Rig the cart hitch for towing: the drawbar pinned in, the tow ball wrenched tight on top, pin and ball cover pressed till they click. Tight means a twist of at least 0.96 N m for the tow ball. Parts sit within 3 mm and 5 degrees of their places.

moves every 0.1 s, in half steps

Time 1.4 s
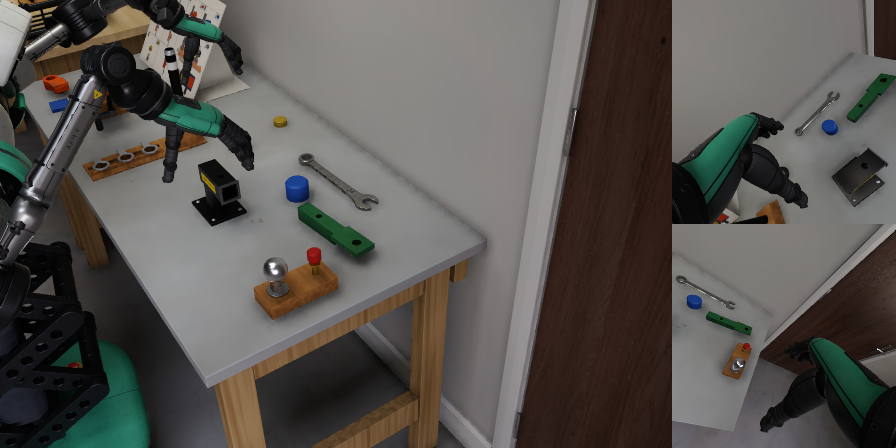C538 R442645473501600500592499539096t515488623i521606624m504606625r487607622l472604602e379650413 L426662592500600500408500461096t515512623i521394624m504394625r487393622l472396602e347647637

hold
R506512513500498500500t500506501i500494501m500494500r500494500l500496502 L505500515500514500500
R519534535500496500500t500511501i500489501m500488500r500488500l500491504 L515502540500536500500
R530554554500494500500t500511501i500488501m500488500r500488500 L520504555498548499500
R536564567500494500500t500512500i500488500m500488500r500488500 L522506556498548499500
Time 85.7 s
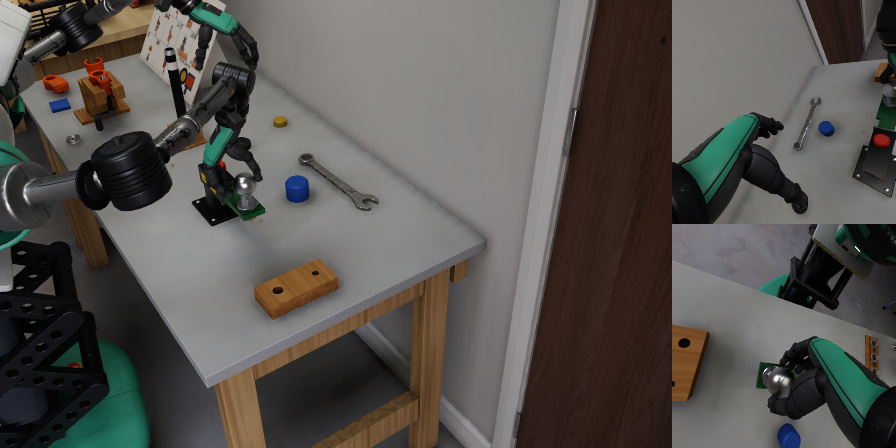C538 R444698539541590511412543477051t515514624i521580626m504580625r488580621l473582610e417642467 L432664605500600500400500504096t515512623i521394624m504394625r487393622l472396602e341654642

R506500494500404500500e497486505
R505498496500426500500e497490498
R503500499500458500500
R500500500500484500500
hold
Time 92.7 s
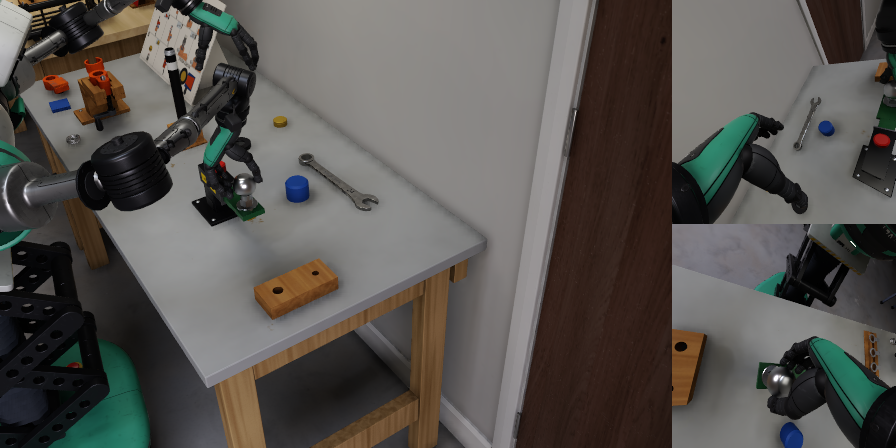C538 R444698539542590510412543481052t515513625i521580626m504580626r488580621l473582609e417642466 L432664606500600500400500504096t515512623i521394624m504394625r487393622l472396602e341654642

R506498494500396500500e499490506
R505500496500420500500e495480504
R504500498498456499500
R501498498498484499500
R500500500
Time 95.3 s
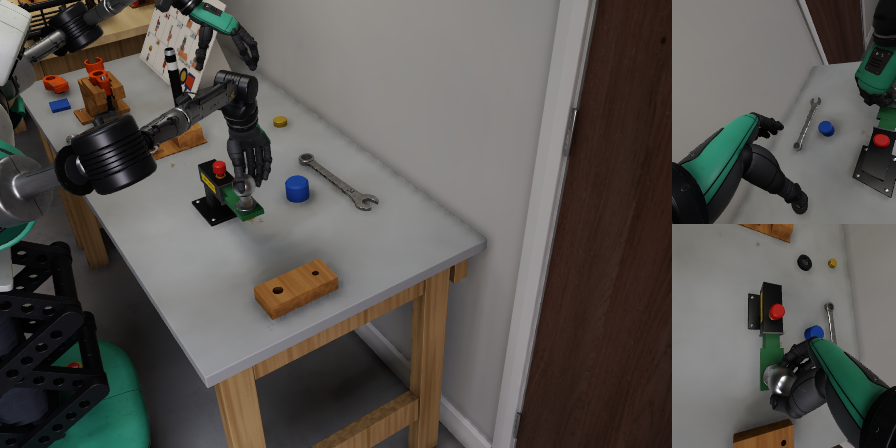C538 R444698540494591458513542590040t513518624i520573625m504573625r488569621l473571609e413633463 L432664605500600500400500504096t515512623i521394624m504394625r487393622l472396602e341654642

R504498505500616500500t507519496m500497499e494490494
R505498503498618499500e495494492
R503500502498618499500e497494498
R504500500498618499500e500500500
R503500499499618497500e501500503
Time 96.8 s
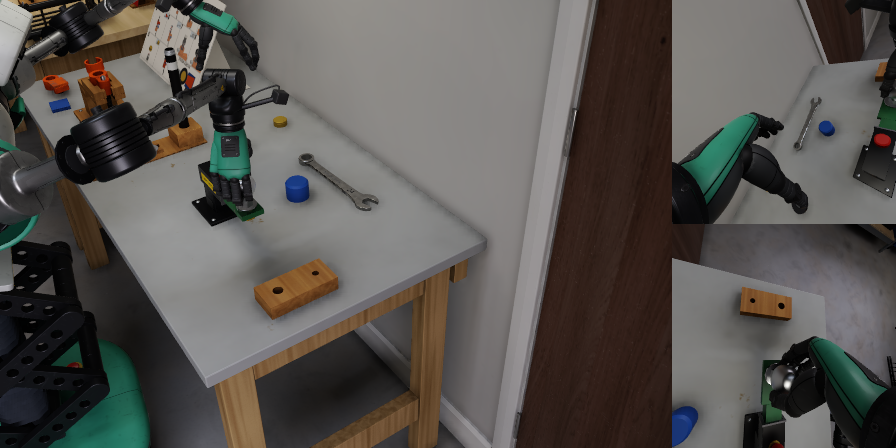C538 R446699540503590543496543410037t517522624i522573625m503576625r488569621l473571609e412630467 L432664606500600500400500504096t515512623i521394624m504394625r487393622l472396602e341654643

hold
Rt500512498
Rt501511498m500493498
Rt500508498i499495499m500495498
R494494499t500503500i500498500m500498500
Rt501500500i500501500m500501500r500501500l500501500
Rt500499500i500501500m500501500r500502500l500502500
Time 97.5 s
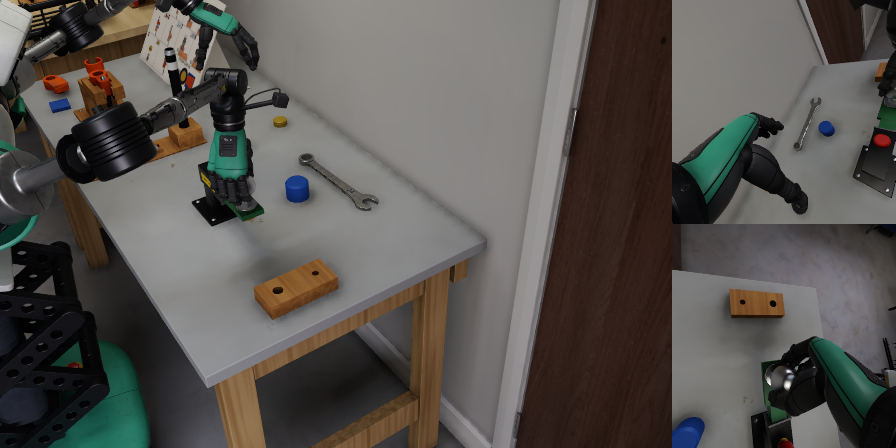C538 R445699540506591542488542410039t518521625i522574626m504576626r488570621l473571609e412630468 L432664605500600500400500504096t515512623i521394624m504394625r487393622l472396602e341654642

Rt500499500i500502500m500502500r500503500l500503500
Rt499498500i500502500m500502500r500503500l500503500
Rt499494500i499505500m500505500r500507500l500507500
Rt498487500i499511500m500510500r500513500l500514500
Rt498488500i499511500m500509500r500513500l500511500
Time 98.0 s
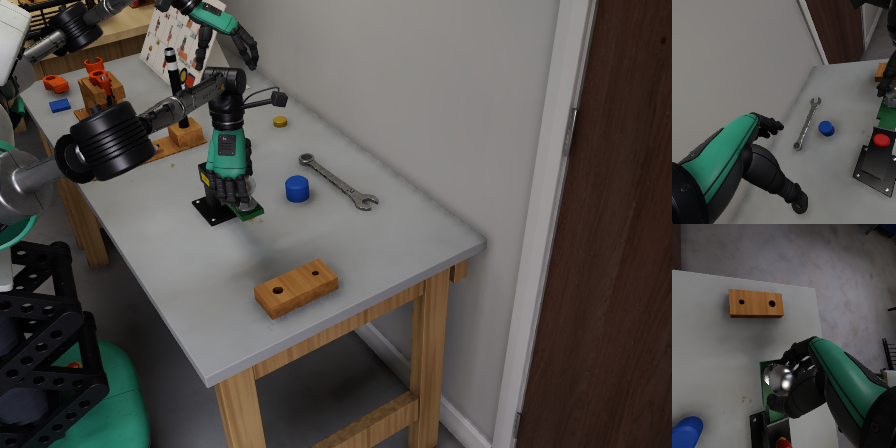C538 R445698540505591542489542410054t517513625i521581626m504583626r488579621l473582609e412630468 L432664605500600500400500504096t515512623i521394624m504394625r487393622l472396602e341654642

Rt498493500i500506500m500505500r500509500
hold
hold
hold
R500496500
R500492500
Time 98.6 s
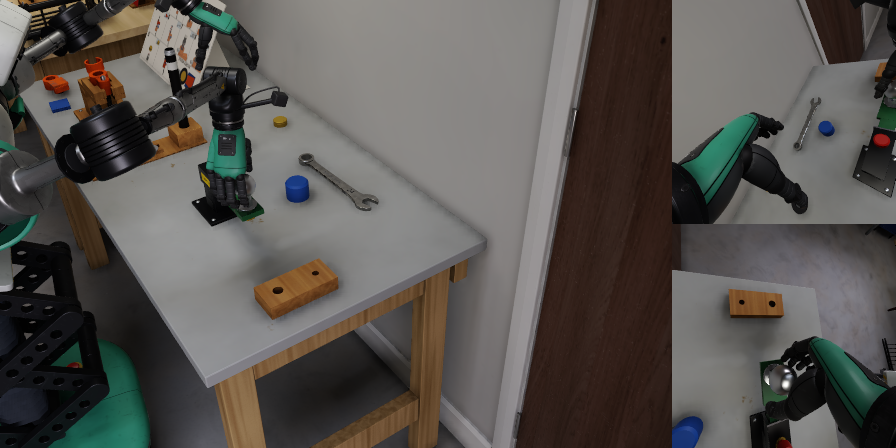C538 R445698540505591542489542410066t515506625i521588626m504588626r488588621l473587609e412630468 L432664605500600500400500504096t515512623i521394624m504394625r487393622l472396602e341654642

R500482500
R500472500500498500500
R500464500498490499500e497494498
R500458500496478500500e498498499
R502460501493460500500
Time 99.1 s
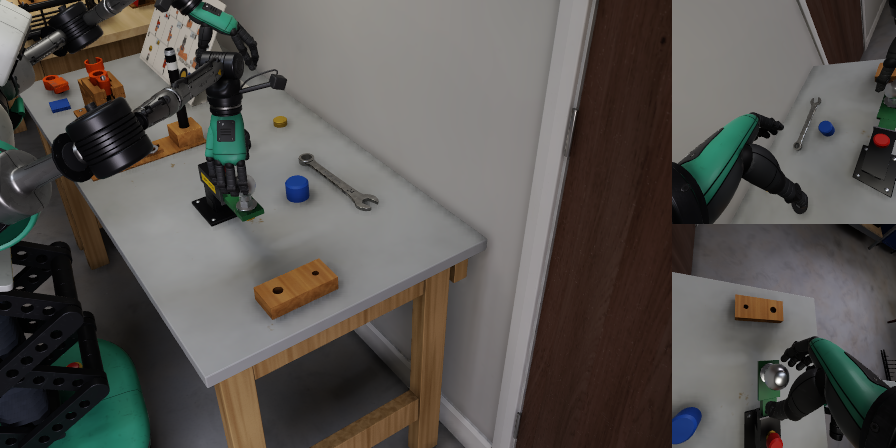C538 R445690539501591540499540409066t515506625i521588626m504588626r488588621l473587609e412628467 L432664605500600500400500504096t515512623i521394624m504394625r488393622l472396602e341654642

R503462502491442499500e501500503
R502470501489422495500e500502496
R502480501486406492500
R501486503486398489500
R499486502487396487500
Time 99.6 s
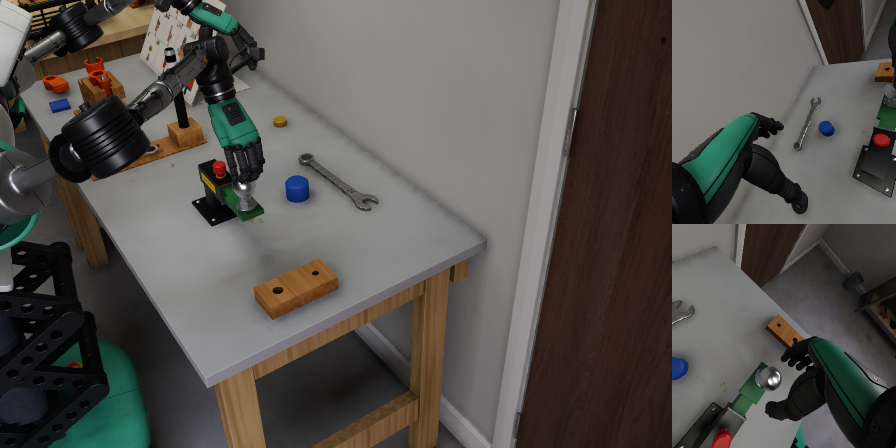C538 R445684539481596521568528432066t515506625i521588626m504588626r488588621l473587609e411627466 L432664605500600500400500504096t515512623i521394624m504394625r487393622l472396602e341654642

R497486501488394485500e492500463
R496486502492394483500e493508451
R494488501497394482500e491518438
R496488500500394481500
R495486497503394483500
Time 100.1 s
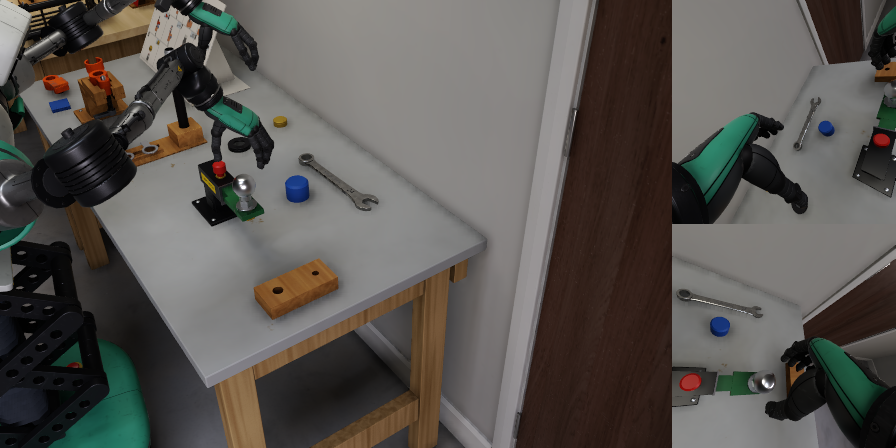C538 R444681539489599498598511518066t515506625i521588626m504588626r488588621l473587609e408630453 L432664605500600500400500504096t515512623i521394624m504394625r487393622l472396602e341654642

R495486497508394484500
R493486496512394484500e482554426
R494488494516396486500e485560437
R497488493515398491500
R500488496516402493500
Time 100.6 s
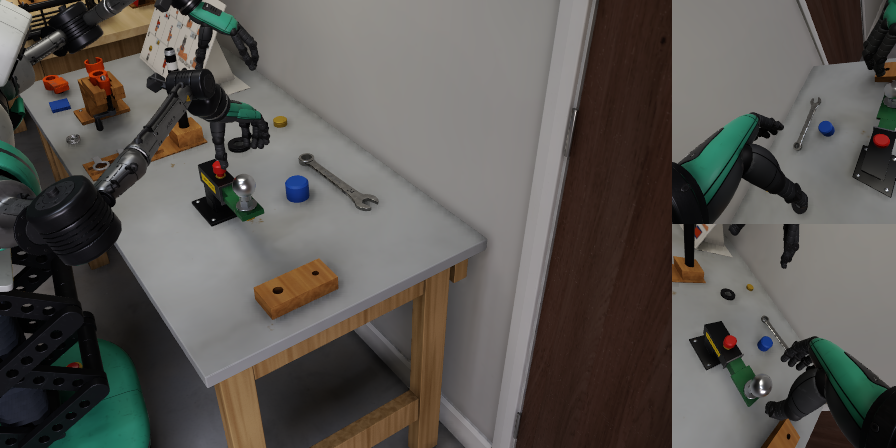C538 R443677538502600504543496590066t515506625i521588626m504588626r488588621l473587609e404642436 L432664605500600500400500504096t515512623i521394624m504394625r487393622l472396602e341654642

R500490496517416496500
R500492496515432498500
R501494498512452500500e506508506
R500494500506470501500
R500496500503484502500
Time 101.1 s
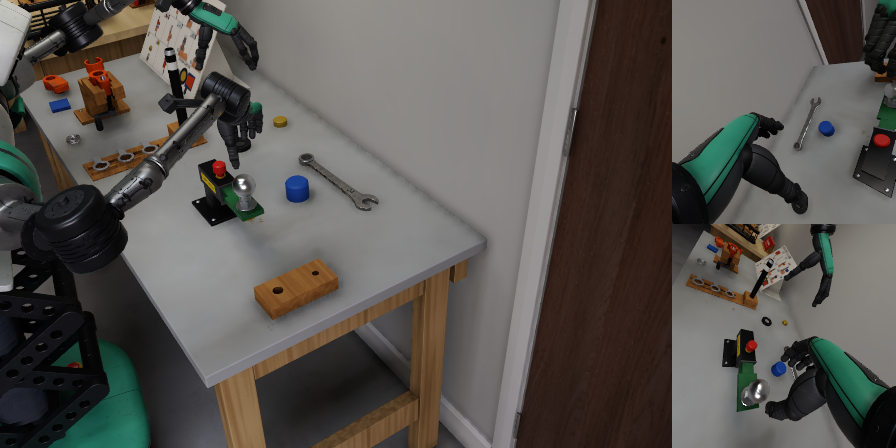C538 R443676538500599513496487599066t515506625i521588626m504588626r488588621l473587609e406646436 L432664605500600500400500504096t515512623i521394624m504394625r487393622l472396602e341654642

R498500499502494501500
hold
hold
hold
R499498502 B501494498
B503484494
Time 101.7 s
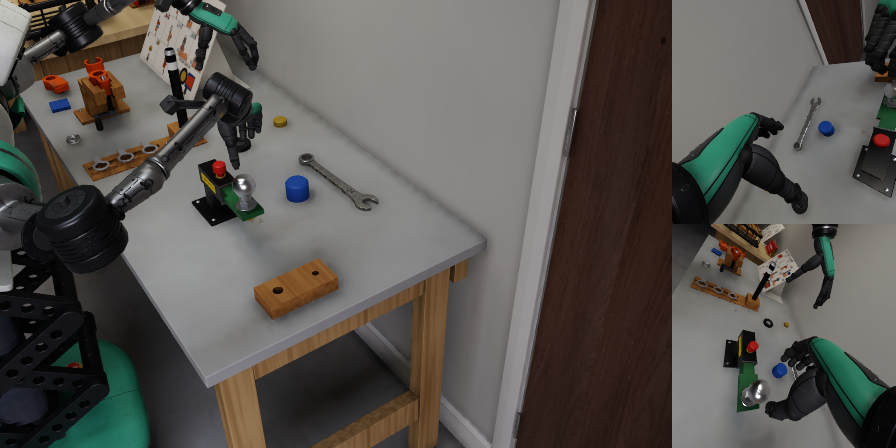C538 R444676537499599514495486599066t515506625i521588626m504588626r488588621l473587609e406646436 L432664605500600500400500504096t515512623i521394624m504394625r487393622l472396602e342654642

B504473489
B506463484
B507453481
B508445478
B509439476
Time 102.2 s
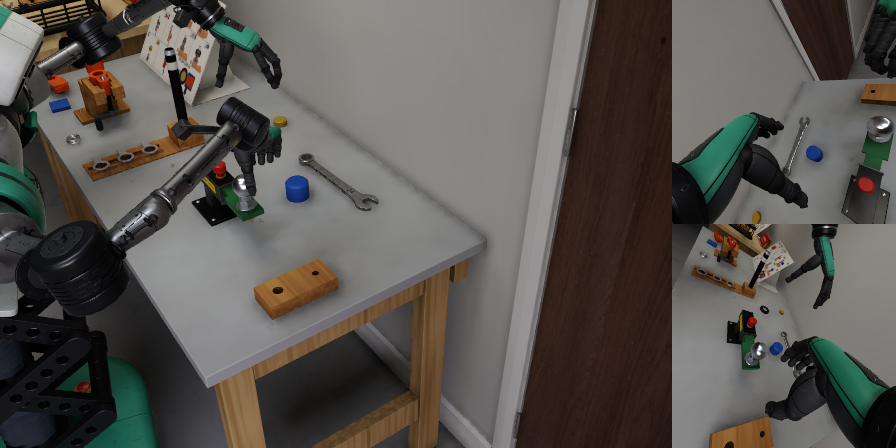C538 R455676511500599514501486599066t515506625i521588626m504588626r488588621l473587609e412646412 L448664579500600500401500510096t515512623i521394624m504394625r487393622l472396602e360654621

B510434474
B510432473
B509432472
B509435473
B509439475
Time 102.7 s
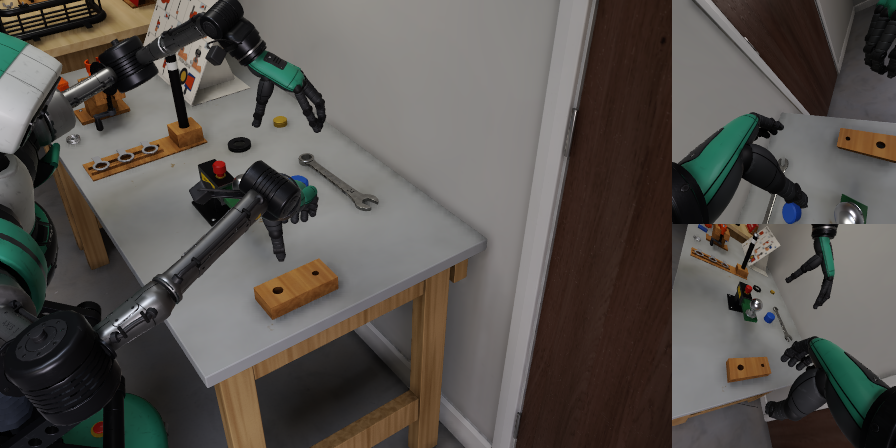C538 R471676465501599514511486598066t515506625i521588626m504588626r488588621l473587609e418646371 L471664533500600500402500520096t515512623i521394624m504394625r487393622l472396602e387654585

B508445478
B507453481
B506463485
B505473489
B502484494
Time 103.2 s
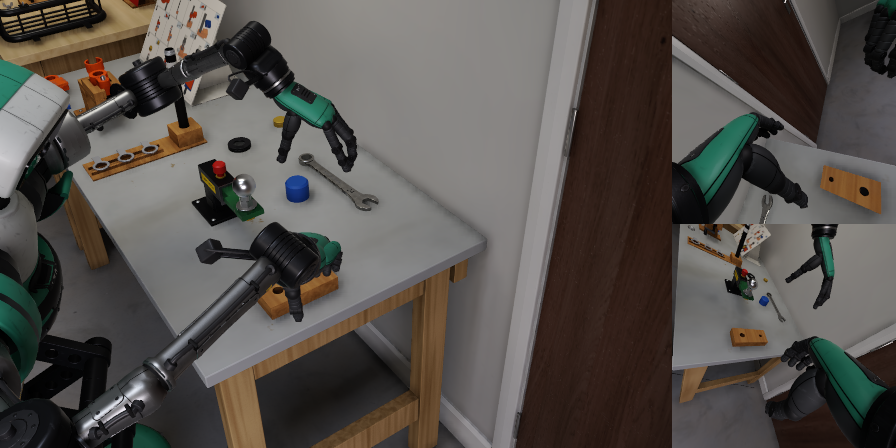C538 R479676434502599514517486597066t515506625i521588626m504588626r488588621l473587609e420646345 L483664503500600501403500526096t515512623i521394624m504394625r488393622l472396602e402654560

hold
hold
hold
hold
hold
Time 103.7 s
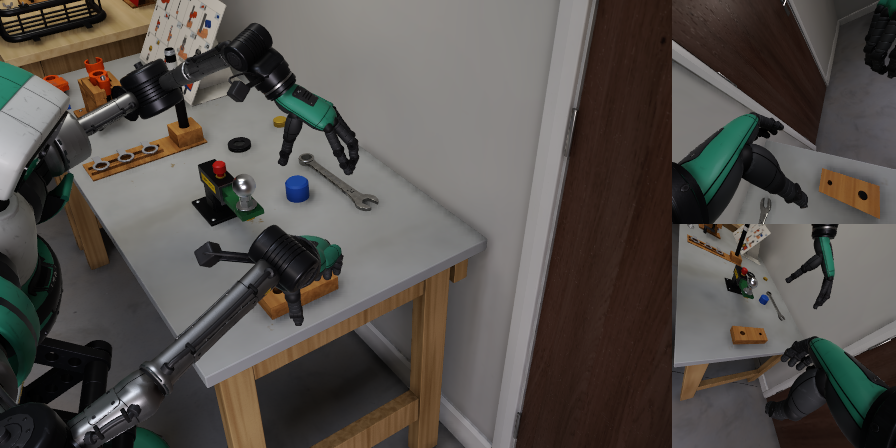C538 R479676433502599514517486598066t515506625i521588626m504588626r488588621l473587609e420646343 L483664502500600500404500526096t515512623i521394624m504394625r487393622l472396602e403654558

hold
hold
hold
hold
hold
hold
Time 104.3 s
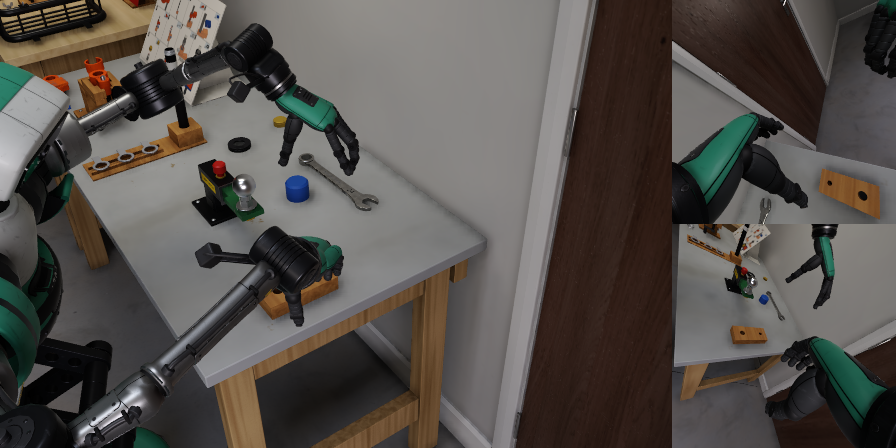C538 R479676433502599514517486598066t515506625i521588626m504588626r488588621l473587609e420646343 L483664501500600500404500526096t515512623i521394624m504394625r487393622l472396602e403654558

Li499500500m500505500r500501500
Li497500500m500529496r500518501l500506503
Li496500500m501553477r501548490l503533506
Li496500500m502551460r502562461l507559489
Li497500500m502529456r502542450l507555460
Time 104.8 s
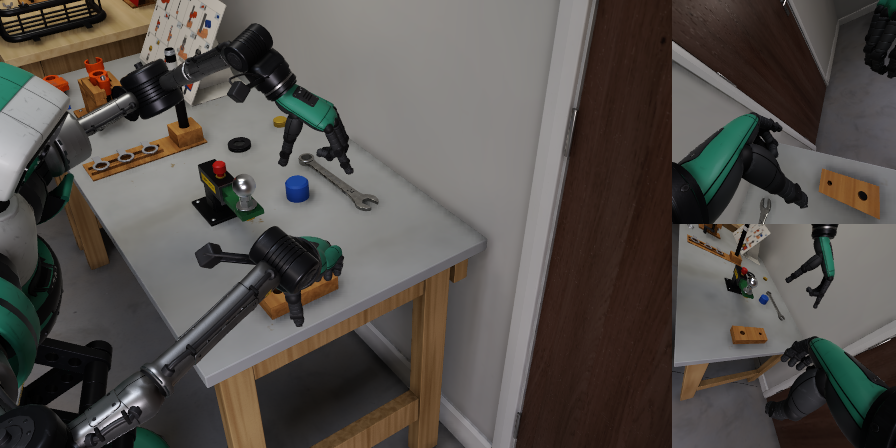C538 R479676433502599514517486598066t515506625i521588626m504588626r488588621l473587609e420646343 L483664501500600500404500526074t515512623i516395624m505452593r489454596l478447600e403654558

Lr501516459l502528456
Lm500501490l501505473
Lm500501497r500500495l500499490
L501502503t500498501i500502501r500500498l501499495
L501516524500494500500t500493501i500507501
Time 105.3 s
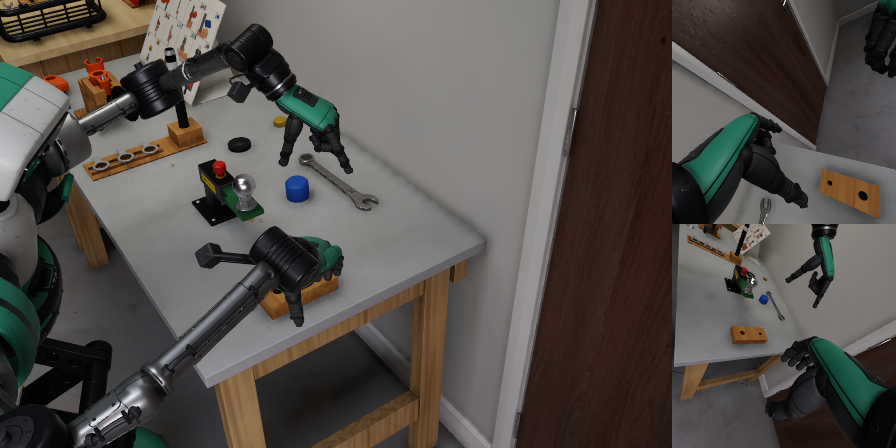C538 R479676433502599514517486598066t515506625i521588626m504588626r488588621l473587609e420646343 L484664502500600500403500526069t515511623i515397625m506456574r490460567l479461560e403654558

L504534551500486500500t500488501i500512501
L504548573500478500500t500486501i500513497
L504556585500476500500i500511491
L505564595499474502500i500512484
L507568600501472503500t500499497i501511486
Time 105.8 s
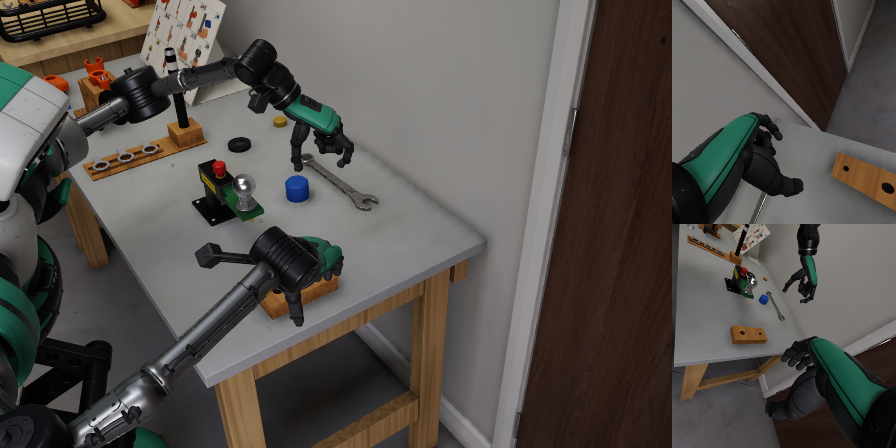C538 R479676433502599514517486597066t515506625i521588626m504588626r488588621l473587609e420646343 L485679523499600500400499506042t515496625i516420612m506457574r490460566l479461560e394660566

L510568602502472501500t500495493i501509492e458518526
L509568604500472500500t500490485i500503498e460514523
L506568605500470500500t500490484i500503499
L507570603500470500500t500491489
L507570603500472500500t500500502i501504499
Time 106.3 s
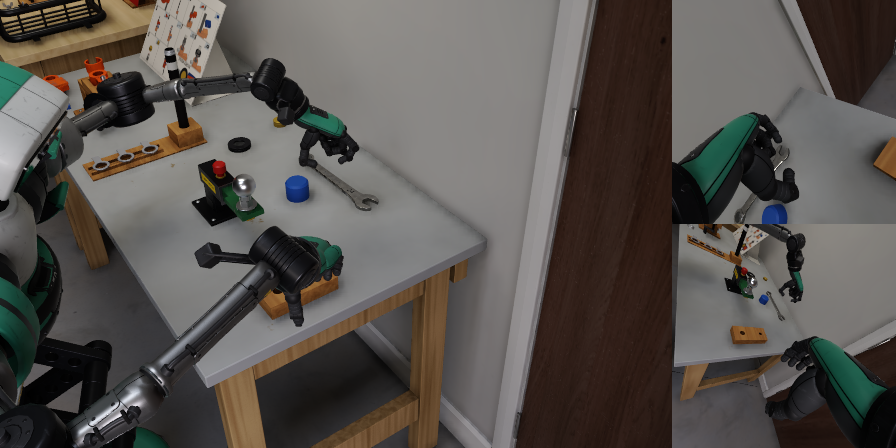C538 R479676433502599514517486597066t515506625i521588626m504588626r488588621l473587609e420646343 L487697551499600499402499479025t516482608i517427607m506457574r490460566l479461560e385665571

L507570603500472500500t500491500i502512496m500500498r500499498l500500498
L507568603502470501500t501498498i500499501m500499500r500499500l500501500
L508568601502470501500t500501496m500500501l500500501
L508568601500470500500t500503498i499493502m500500501r500500501e501512498
L508570601500472500500t500499499e508512495
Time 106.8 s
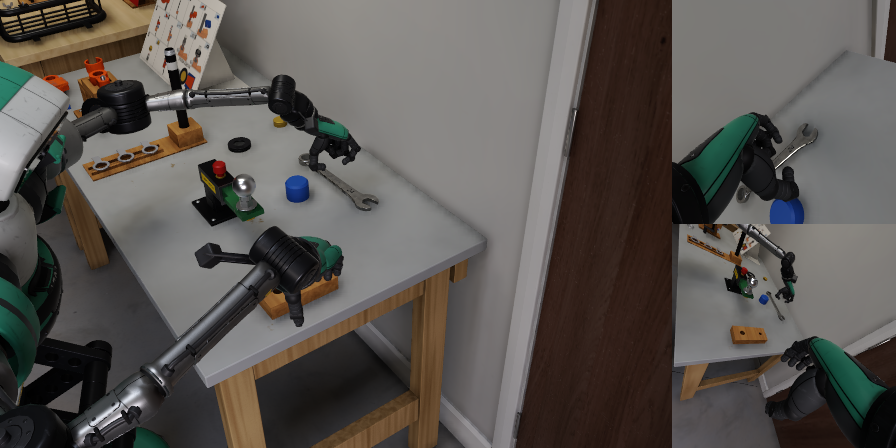C538 R479676433502599514517486597066t515506625i521588626m504588626r488588621l473587609e420646343 L489716578498600498411497454024t516481607i517427608m506456574r490460566l478461560e383670572

L508566594501474498500e514514492
L507562580501478498500
L506552560501482498500
L503542544502486501500
L503528525
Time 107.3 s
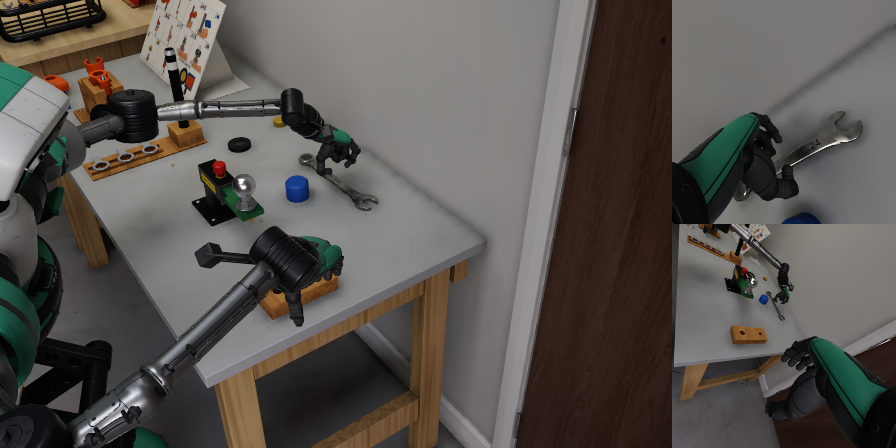C538 R479676433502599514517486598066t515506625i521588626m504588626r488588621l473587609e420646343 L490730595497600498420497440022t516479606i517427608m506456574r490460566l478461560e387674569

L503518511501496498500
L502508501
hold
hold
hold
L496516502
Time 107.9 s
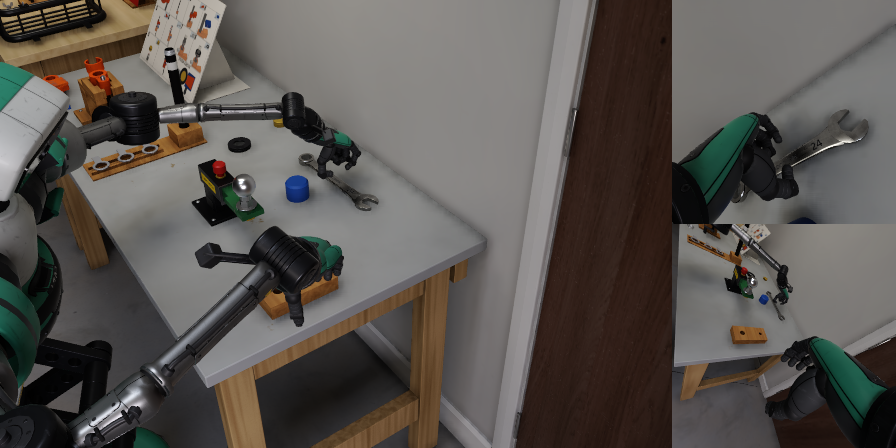C538 R479676433502599514517486598066t515506625i521588626m504588626r488588621l473587609e420646343 L490731596498600499421498439022t516479606i517427608m506456574r490460566l478461560e388675568

L493534503
L493540503
L497534501
L500524500
L500516500
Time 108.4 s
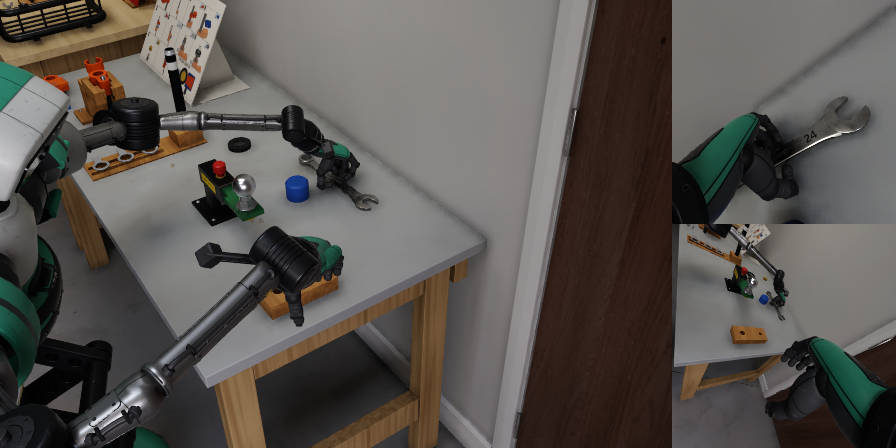C538 R479676433502599514517486598066t515506625i521588626m504588626r488588621l473587609e420646343 L490740596498600499421498439022t516479606i517427608m506456574r490460566l478461560e388678567

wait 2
L498504499
hold
Lt501497500i500502501
Lt501495500i500504501
L498502499
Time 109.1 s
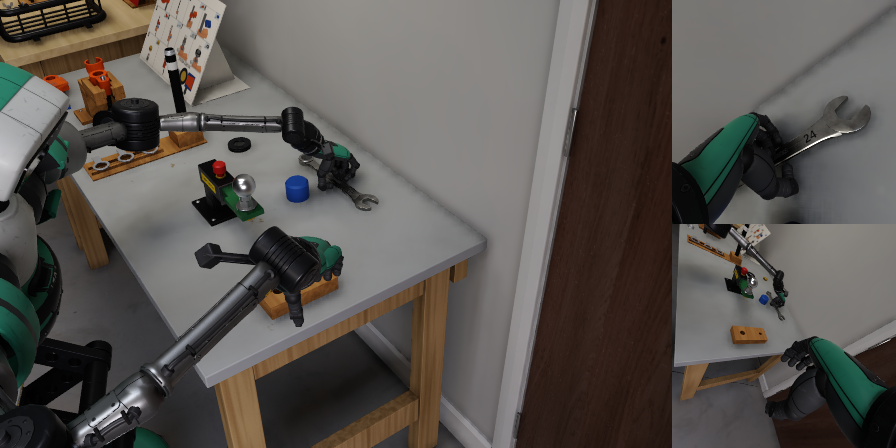C538 R479676433502599514517486598066t515506625i521588626m504588626r488588621l473587609e420646343 L490740597499600499421499439019t517476606i517429607m506456574r490460566l478461560e388678567

Li500504501
Li500504501
Lt500499500i500505500
Lt500498500i500505500
Lt500497500i500505500
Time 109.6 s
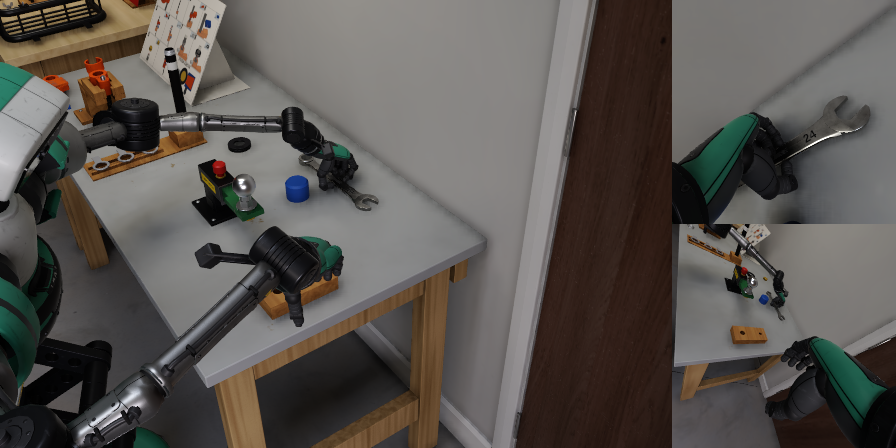C538 R479676433502599514517486598066t515506625i521588626m504588626r488588621l473587609e420646343 L490740596499600499421498439012t517473606i518435607m506456574r490460566l478461560e388678567

Lt500499499i500501499
Lt500494497i501505497m500500498r500500497l501500498
Lt501490495i502510495m500500497
Lt501489496i502511496m500500497r500500497l501500497
Lt501489496i502512496m500500497r500500497
Lm500500497r500500497l501500497
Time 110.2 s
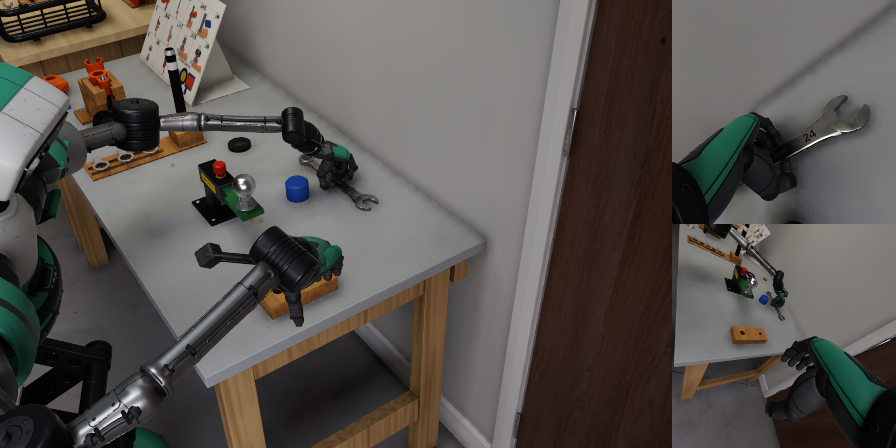C538 R479676433502599514517486598066t515506625i521588626m504588626r488588621l473587609e420646343 L490740596499600499421498439009t517471606i518436607m506456570r490460563l479461557e388678567

L500500500m500500497r500500497
L500496500m500500497r500500497l500500498
L500490500m500500497r500499497l500500498
L500484500
L500474500i502512494m500500497r500499498l500499498
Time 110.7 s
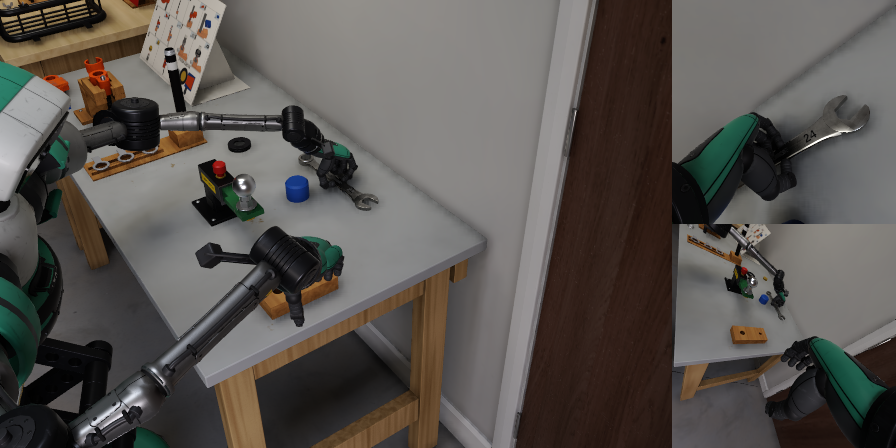C538 R479676433502599514517486598066t515506625i521588626m504588626r488588621l473587609e420646343 L490739596498600499421498439009t517470606i518436608m506456566r490459558l479461553e388678568

L500464500
L500454500
L500450500m500499499r500499499l500499499
L500452500
L498462499
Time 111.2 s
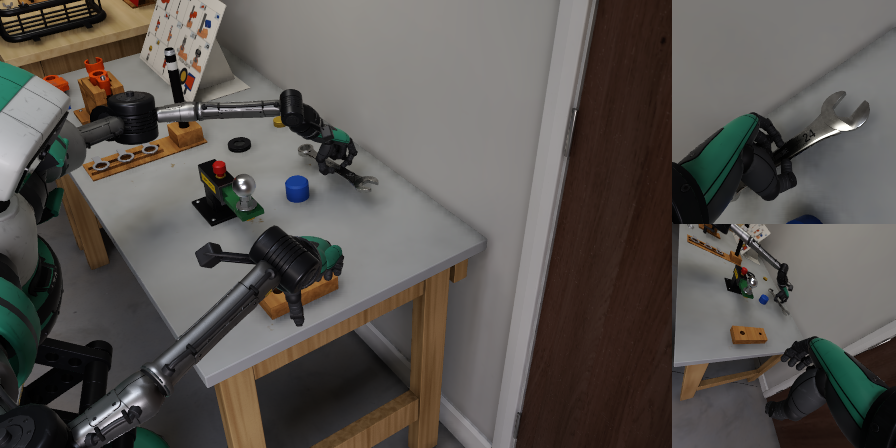C538 R479676433502599514517486598066t515506625i521588626m504588626r488588621l473587609e420646343 L490729596499600499421498439009t518471607i518437607m506455563r490458557l478459551e387674569

L498474499t501489494r500499499
L500484500t501488494i502513494
Le502490501
Lt501486493i502511496
hold
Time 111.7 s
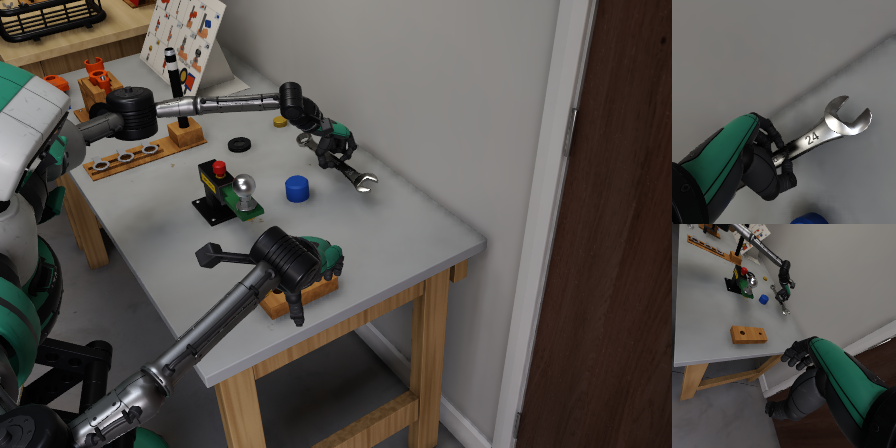C538 R479676433502599514517486598066t515506625i521588626m504588626r488588621l473587609e420646343 L490726597498600499421498439009t518471608i518439606m506455563r490457556l478459551e387672569

L498498499
hold
hold
hold
L497494493499510502500
L496490488498522503500t502485491l500499500
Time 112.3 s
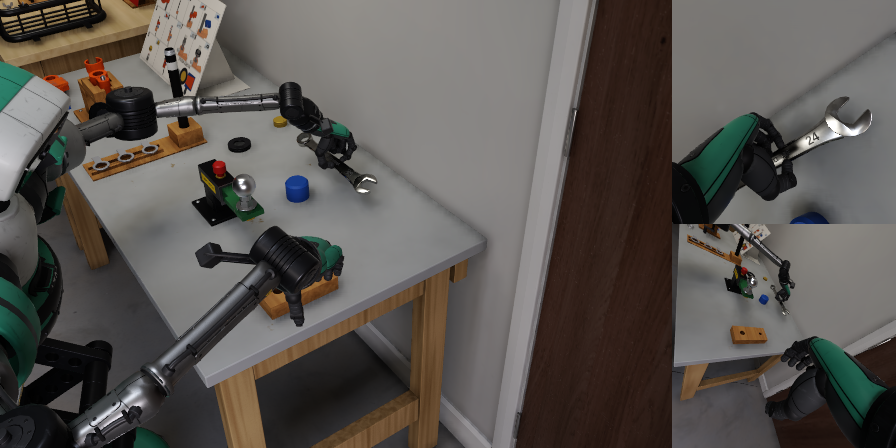C538 R479676433502599514517486598066t515506625i521588626m504588626r488588621l473587609e420646343 L489726596498600498419497441009t518471609i518439607m506455563r490457556l478459551e386672569

L495486485497530505500
L494484482497534505500
L492482479496538507500
L490480475495544509500
L492478471495550509500
